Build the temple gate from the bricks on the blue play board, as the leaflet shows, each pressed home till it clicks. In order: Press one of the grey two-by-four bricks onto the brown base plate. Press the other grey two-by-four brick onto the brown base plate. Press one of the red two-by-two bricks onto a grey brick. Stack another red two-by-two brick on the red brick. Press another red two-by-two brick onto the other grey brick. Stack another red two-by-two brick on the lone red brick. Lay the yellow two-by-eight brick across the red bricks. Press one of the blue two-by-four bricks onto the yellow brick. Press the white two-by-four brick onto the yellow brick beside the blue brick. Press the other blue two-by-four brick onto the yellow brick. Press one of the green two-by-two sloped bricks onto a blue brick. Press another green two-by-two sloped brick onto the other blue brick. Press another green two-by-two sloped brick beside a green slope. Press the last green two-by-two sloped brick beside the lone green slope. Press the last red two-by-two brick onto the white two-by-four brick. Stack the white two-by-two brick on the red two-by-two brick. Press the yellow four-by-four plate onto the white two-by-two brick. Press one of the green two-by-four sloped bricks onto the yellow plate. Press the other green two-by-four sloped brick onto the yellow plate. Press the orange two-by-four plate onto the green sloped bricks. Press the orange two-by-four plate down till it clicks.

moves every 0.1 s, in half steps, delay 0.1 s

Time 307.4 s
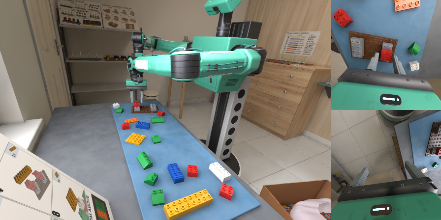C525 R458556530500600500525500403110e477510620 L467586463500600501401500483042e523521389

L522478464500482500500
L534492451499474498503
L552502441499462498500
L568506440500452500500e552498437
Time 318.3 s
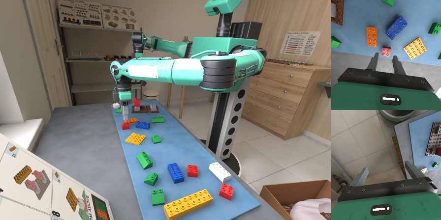C525 R458556530500600500525500403110e477511620 L462585410500600500539500408042e544521366

L501538497
L501544497
L502538499
L502528499
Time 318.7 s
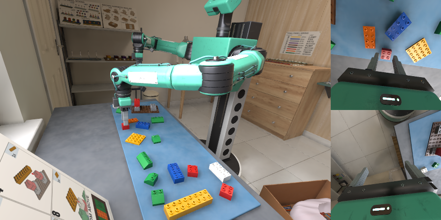C525 R458556530500600500525500403110e477511620 L461593410500600500539500408042e544525366

L502514499
L503504501498500501477
hold
hold
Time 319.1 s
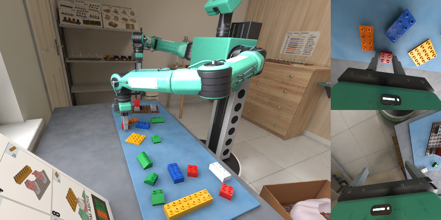C525 R458556530500600500525500403110e477511620 L461597410500600500539500408031e544528367

hold
L502496499
L502480499e500490500
L503464501e502478499
Re498502497 L506454506e502476499
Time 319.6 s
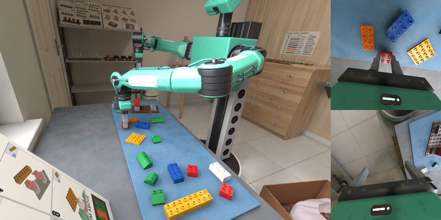C525 R458556530500600500525500403110e477511620 L461595410500600499539500408031e544526366

L509452513e497482499
Re497506495 L516466531502504499500e497488502
L526478550502506499500e495488503
Re498492497 L539488573500508500500
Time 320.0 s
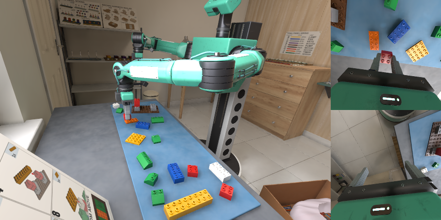C525 R458556530500600500525500403110e477512620 L464586415500600500537500407031e544522366

L548494593500510500500e486500512
L550490604501512502500
L553496604502512499500
L551492605502512499500
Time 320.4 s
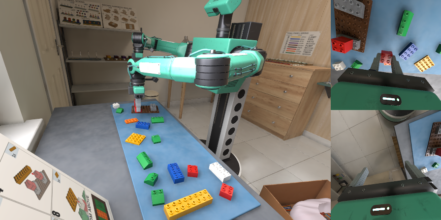C525 R458556530500600500525500403110e477512620 L474585436499600500530500405031e541521368

L553494604500512500500
L549492599500512500500
L545494590502512499500e463496542
L537498569502508499500e472498533
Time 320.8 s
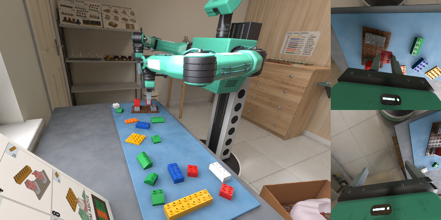C525 R458556530500600500525500403110e477512619 L485584458499600500521500402031e533521376

L525502548500506500500
L516512528
L509520511
L504514502
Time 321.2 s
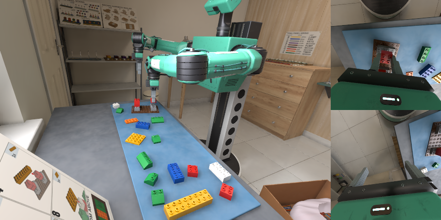C525 R458556530500600500525500403110e477511619 L490586468500600500517500401031e528521382

hold
L502498499501500502500
hold
hold
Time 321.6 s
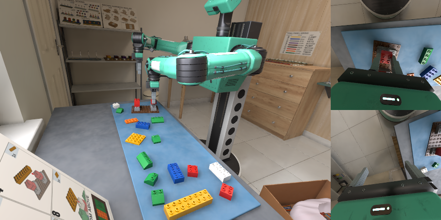C525 R458556530500600500525500403110e477511620 L490587468499600500517500401031e528522383

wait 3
L502510499499502498500
L502520499
L502518499
L502508499
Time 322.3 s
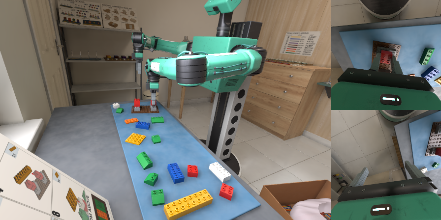C525 R458556530500600500525500403110e477511620 L490589468500600500516500401031e528524383

hold
hold
L502500499
L499500498
L501500497
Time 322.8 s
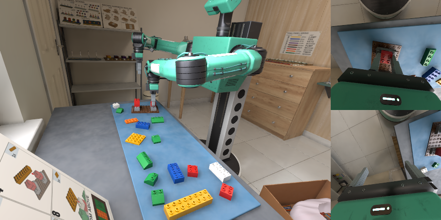C525 R458556530500600500525500403110e477511620 L490590468500600500516500401031e528524383

L505500497
L506500498
L506500501
L505500504
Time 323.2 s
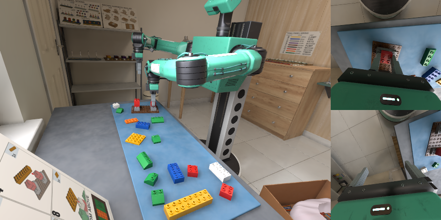C525 R458556530500600500525500403110e477511620 L490590467500600500516500401031e528525383

L502500503
hold
L499500498
L501502497
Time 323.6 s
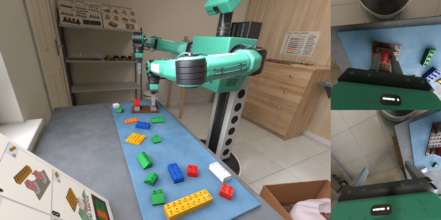C525 R458556530500600500525500403110e477511620 L490590468500600499516499401031e528525383

L503506498
L503514498
L505522497
L505518497
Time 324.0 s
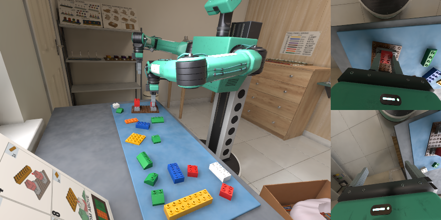C525 R458556530500600500525500403110e477511620 L490591468500600500516500401031e528525383

hold
hold
L503508498
L502500499
L502498499
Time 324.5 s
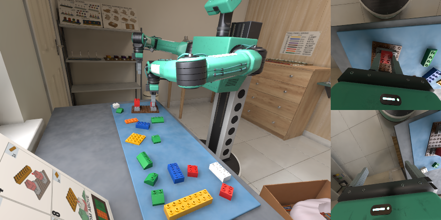C525 R458556530500600500525500403110e477511619 L490591468500600500516500401031e528525383

L502498499500500500511
hold
hold
L503498501
L503494501
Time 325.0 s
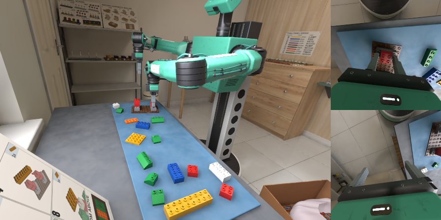C525 R458556530500600500525500403110e477511620 L490591468500600500516500401042e528525383

L502478499
L502462496
L508460487e508476487
L513466472e518476476
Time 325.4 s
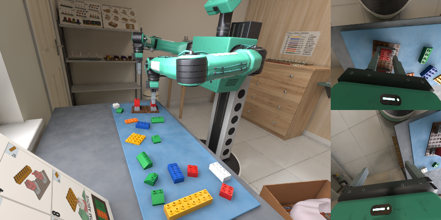C525 R458556530500600500525500403110e477511620 L490586467500600500516500401042e528523382

L521480445500504500500e536486457
L529494421500506500503e558496435
L535500397500506500500e576498426
L541502384500506500500e593496419
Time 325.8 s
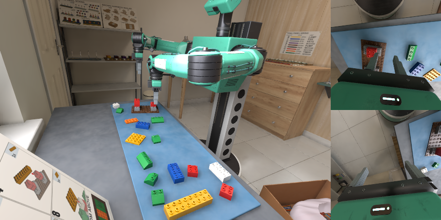C525 R458556530500600500525500403110e477511620 L494583453500600500513500401045e536519373

L543502380500506500500
L544502382500508500500
L544502382500508500500
L543502380500506500500e613498449
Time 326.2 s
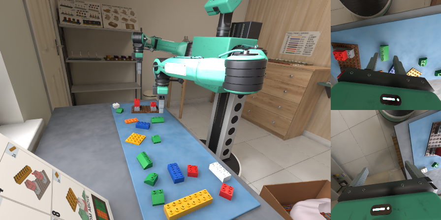C525 R458556530500600500525500403110e477511620 L503583426499600500508500400045e559519355

L543502380499506498500e609492458
L544502382499508498500
L544502382500508500500
L541502381500506500500
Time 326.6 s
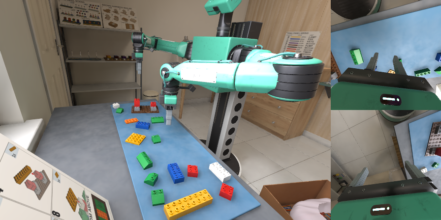C525 R458556530500600500525500403110e477511620 L512584399500600500502500400045e585519345

L543502380499506498500
L543502380499506498500e585496494
L541502381498506501500e579494500
L541502384498508501500e570500504
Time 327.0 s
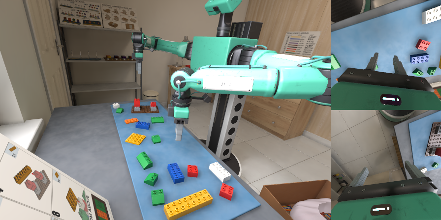C525 R458556530500600500525500403110e477511620 L521585372500600501497501400045e608519343

L539502390498506501500e557500503
L536500399500506500500
L527500425
L518500452497502499500
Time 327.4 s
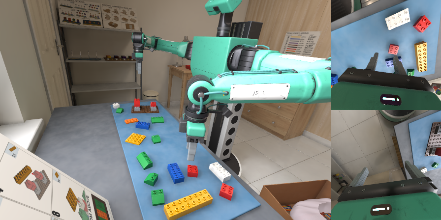C525 R458556530500600500525500403110e477511620 L529585349500600501492501400045e622519344

L509498477
hold
L501498502500500500500
hold
hold
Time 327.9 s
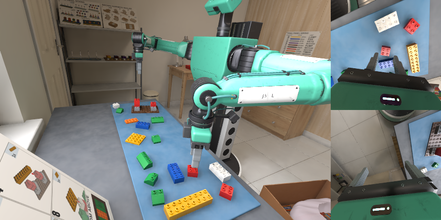C525 R458556530500600500525500403110e477511620 L531585344500600500491500400045e624519344

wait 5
L499498503
L498498504
hold
hold
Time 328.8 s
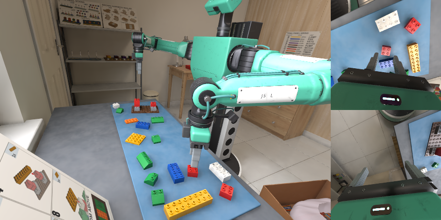C525 R458556530500600500525500403110e477511620 L530585344500600500492500400045e624519344

hold
L504510502
L504526502
L503536501
L501542502
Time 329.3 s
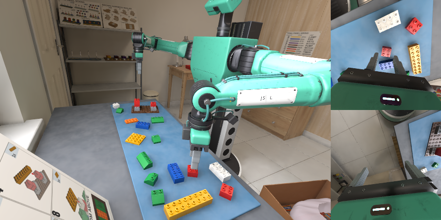C525 R458556530500600500525500403110e477511620 L531589344500600500492500400045e624520344

L501538502
L501528502
L503514501
L500502500498500501474
